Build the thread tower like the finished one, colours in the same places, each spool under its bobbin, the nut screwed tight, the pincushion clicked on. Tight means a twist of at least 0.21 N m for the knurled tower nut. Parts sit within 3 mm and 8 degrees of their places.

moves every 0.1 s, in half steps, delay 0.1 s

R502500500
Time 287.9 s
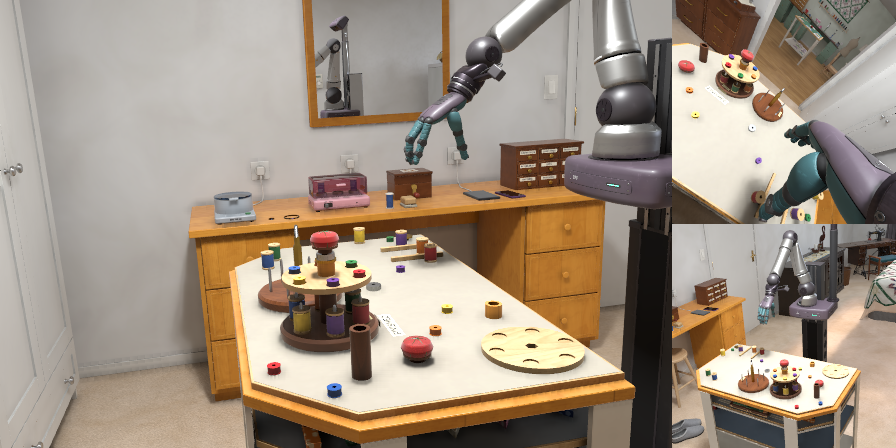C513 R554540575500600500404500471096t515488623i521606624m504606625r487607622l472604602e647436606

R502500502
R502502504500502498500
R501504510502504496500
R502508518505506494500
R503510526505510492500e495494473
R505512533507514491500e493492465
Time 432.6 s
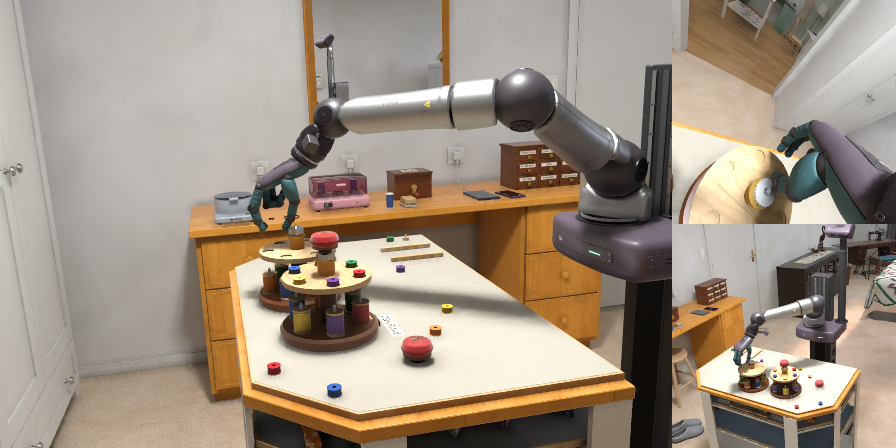C513 R468565543496600501401496511030t514528623i523573626m506573626r490540566l478539559e578509505

R538502493t499489501
R532500481t502490501
R522500472
R511498468t504498501
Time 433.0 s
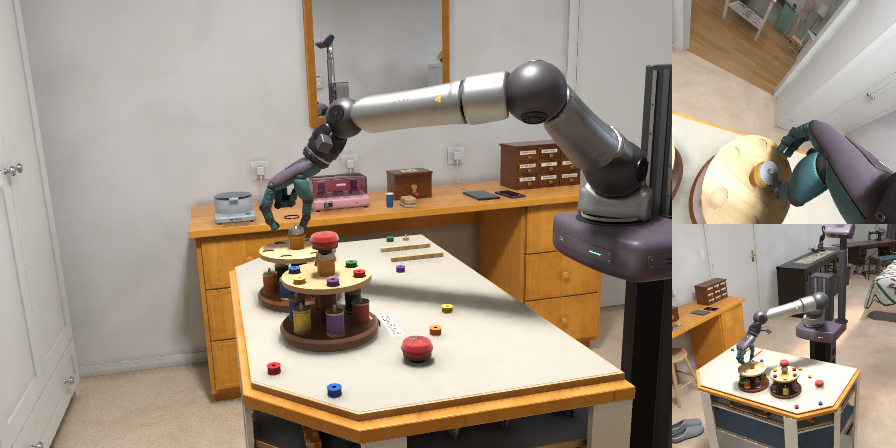C513 R474565542496600500401496511041t510517624i523573626m506573626r490540566l478539559e582506503

R499500470t503503500
R488498474t502505500
R478500480
R472498489t501503500
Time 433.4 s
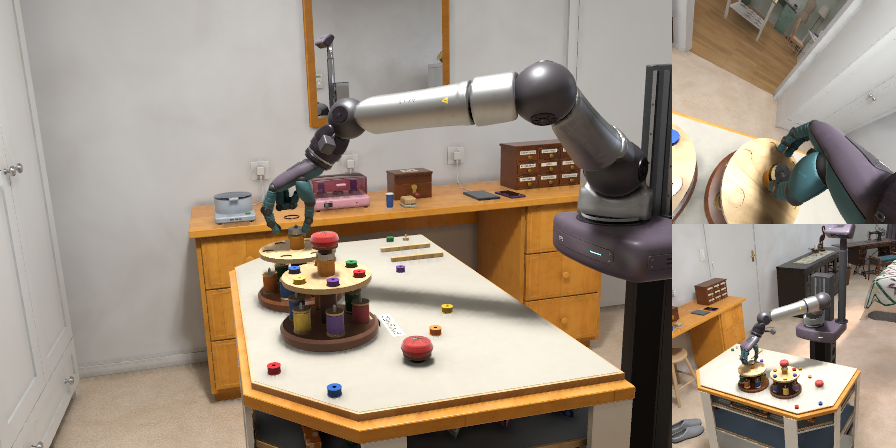C513 R474566537496600501401496511041t514517625i523573626m506573626r490540566l478539559e584507500

R468498499
R470498511t500503500
R474498524t499504499
R483498532
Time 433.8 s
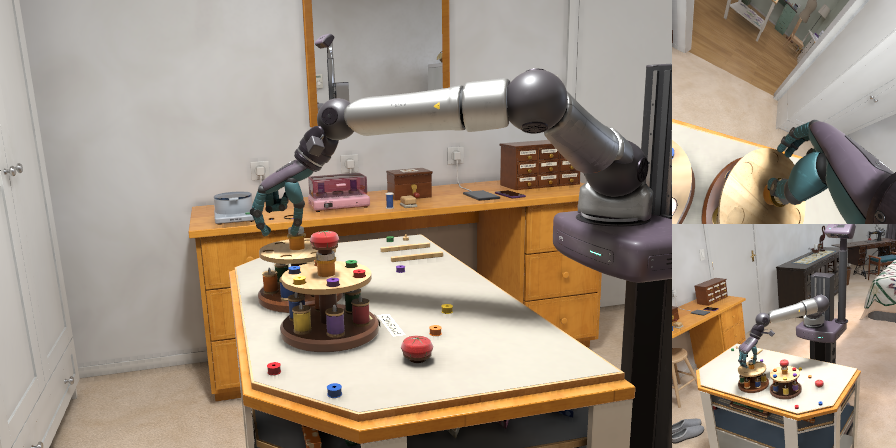C513 R469566535496600501401496511039t517519625i523573626m506573626r490540566l478539559e580510502

R493498538t497502499
R505500538t495500500
R517500538t494498500
R527500531t493495501
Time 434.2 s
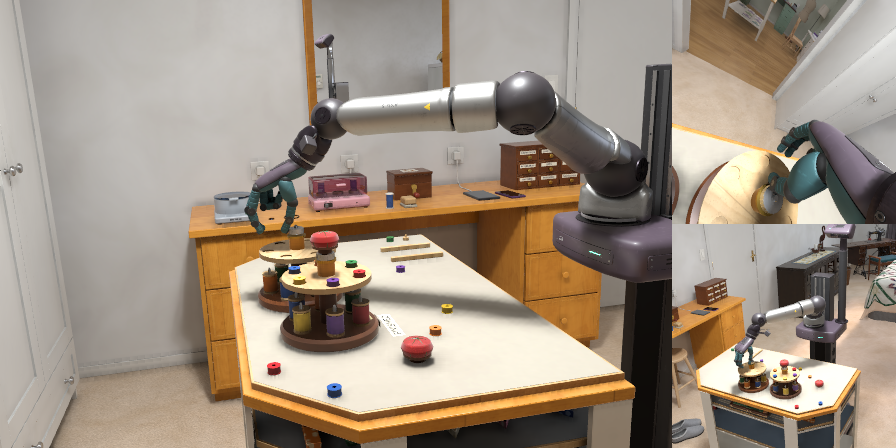C513 R466565540496600501401496511032t519526624i523573626m506573626r490540566l478539559e578510505

R536500519t493492501
R538500505t495489501
R538500491t499489501
R534500479t501490501
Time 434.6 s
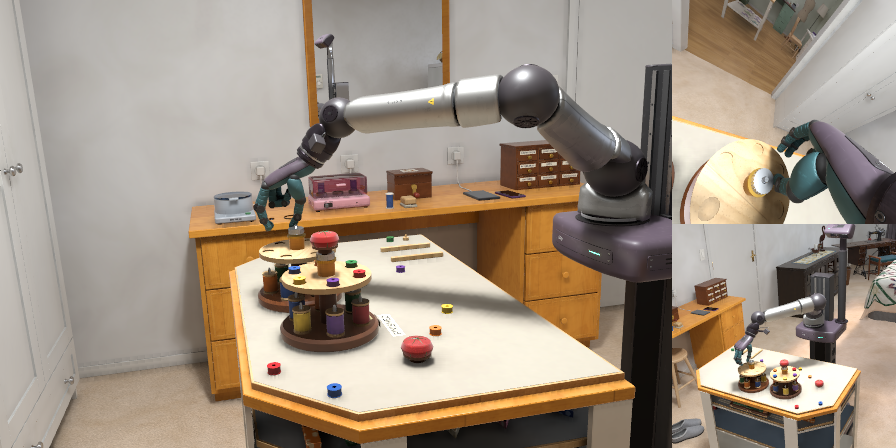C513 R471565544496600501401496511033t511525623i523573626m506573626r490540566l478539559e580507504

R528500472t503495501
R522500474t504498501
Rt503503500
R506498496t502505500
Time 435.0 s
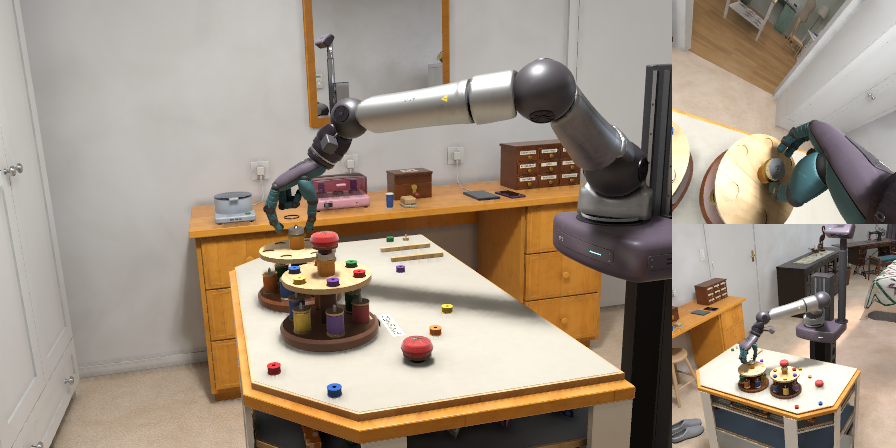C513 R476566539496600500401496511043t513515625i523573626m506573626r490540566l478539559e584506500

hold
hold
R502498502
R500498500
R492498492
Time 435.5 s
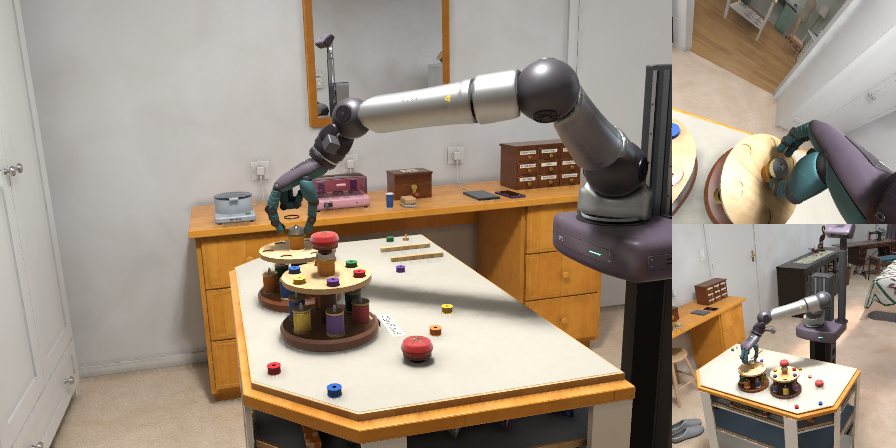C513 R476566539496600501401496511038t515520625i523573626m506573626r490540566l478539559e585506500

R482498482
R474500480
R470500483
R468498495
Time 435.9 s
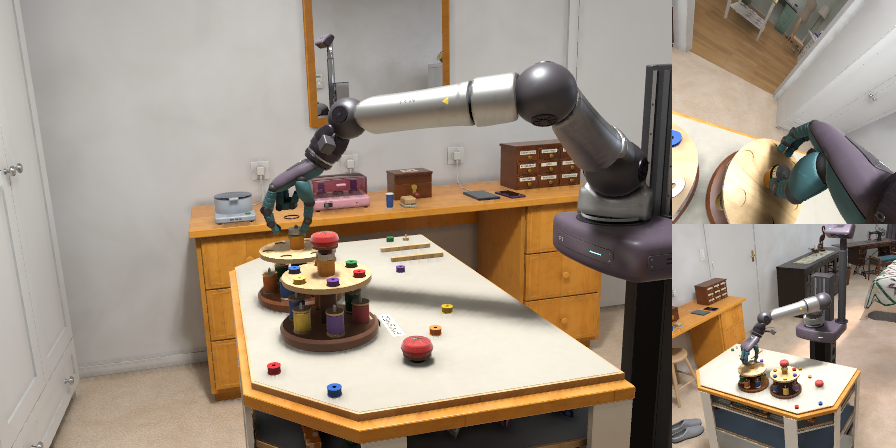C513 R474565536496600501401496511040t515519625i523573626m506573626r490540566l478539559e584508500

R468498507t500502499
R472498517
R477498528t499503499
R487498534t497502500
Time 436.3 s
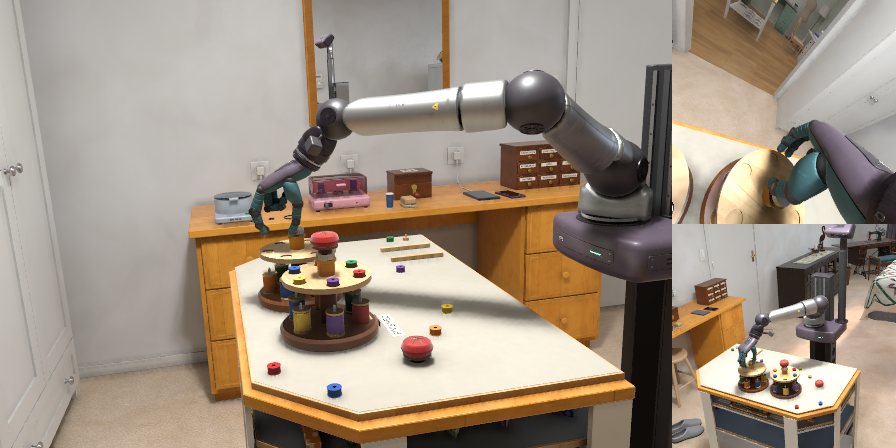C513 R468565535496600501401496511038t517520624i523573626m506573626r490540566l478539559e580510502

R499498540t496501500
R511500540t494500500
R523500536t493497500
R532500525t493494500
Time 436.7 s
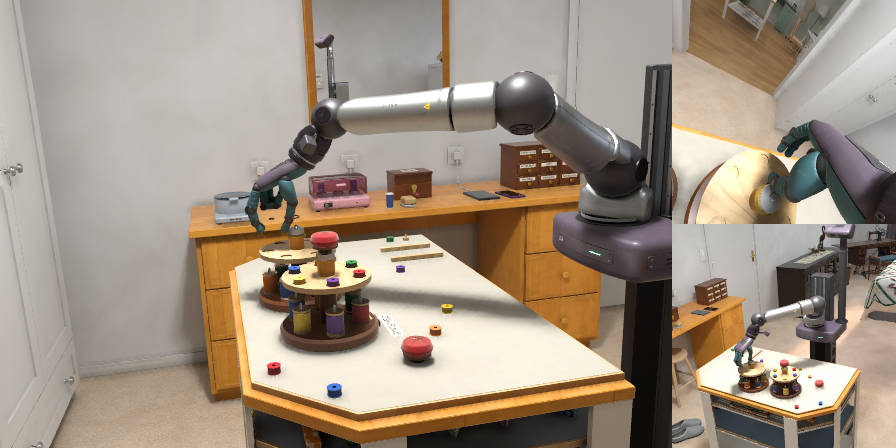C513 R466565540496600500401496511032t519526624i523573626m506573626r490540566l478539559e577510505

R538500511t494491501
R538500497t497489501
R536500487t500489502
R526500474t502492501
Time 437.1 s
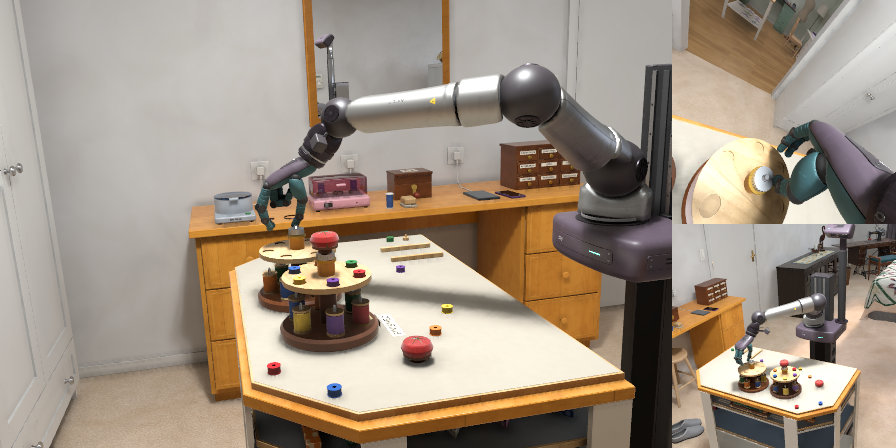C513 R471565544496600501401496511035t510523623i523573626m506573626r490540566l478539559e580507504

R517498470t504496501
R505500468t504501500
R495500472t503504500
R482500476
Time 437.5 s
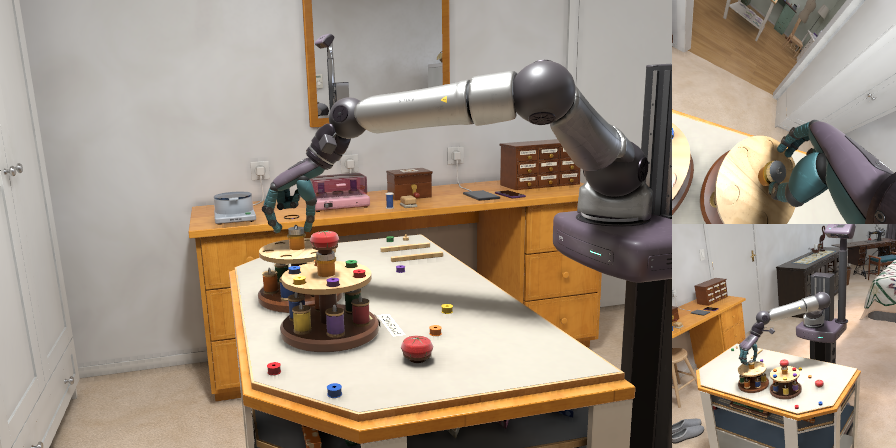C513 R475565538496600501401496511043t513515625i523573626m506573626r490540566l478539559e584507500

R474498484t501503500
R470498495t501503500
R470498507t500503500
R472498517
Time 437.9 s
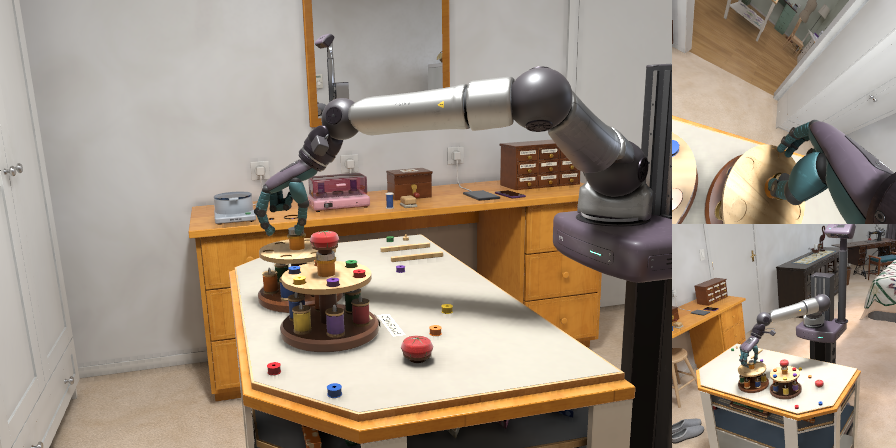C513 R471565535496600501401496511040t516519625i523573626m506573626r490540566l478539559e582509500

R477498528t498503499
R487500534t497502499
R499498538
R511498538t494500500
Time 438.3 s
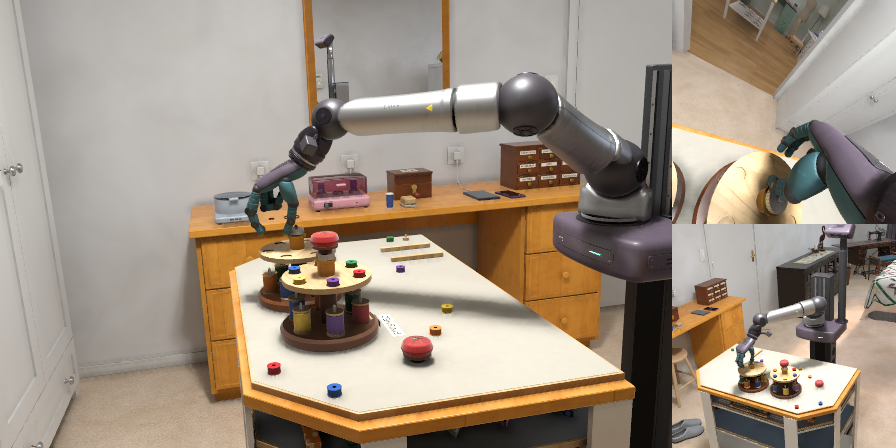C513 R466565537496600500401496511036t519522624i523573626m506573626r490540566l478539559e578511504

R523498536t493497500
R532500527
R538500513t494491501
R538500499t497489502
